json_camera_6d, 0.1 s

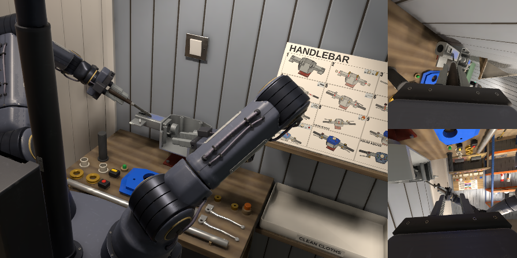R -45 30 1189, -86 -11 50, -50 38 -78, 36. L -265 -115 1384, 78 54 31, 63 -68 -38, 21. Base. Camera 850, 9 -86 -50
{"right": {"position": [-0.045, 0.030, 1.189], "rotation": [0.102, 0.918, 0.383, -0.498, 0.380, -0.779], "gripper": 0.036}, "left": {"position": [-0.265, -0.115, 1.384], "rotation": [-0.003, -0.496, 0.868, 0.629, -0.676, -0.384], "gripper": 0.021}, "base": [0.000, 0.000, 0.000]}

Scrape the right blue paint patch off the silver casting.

{"right": {"position": [-0.044, 0.030, 1.189], "rotation": [0.102, 0.918, 0.383, -0.498, 0.380, -0.779], "gripper": 0.036}, "left": {"position": [-0.246, -0.109, 1.386], "rotation": [-0.004, -0.492, 0.871, 0.655, -0.659, -0.369], "gripper": 0.000}, "base": [0.000, 0.000, 0.000]}
